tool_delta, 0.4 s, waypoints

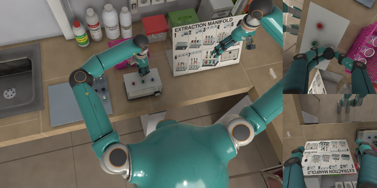R 389 770 538, -1 100 0, -97 -1 -23, 126, tips 0 -75 146, 12 74 147, -12 74 147. L 3 1001 569, 1 100 -2, -54 2 84, 19, tips 0 18 145, 12 -18 146, -12 -18 146. Base. Camera 1156, 0 92 40, 100 -1 0

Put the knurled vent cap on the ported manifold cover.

R500500500501500500500 L496500501501501602485t500488496i500509497m500508498 B500500500
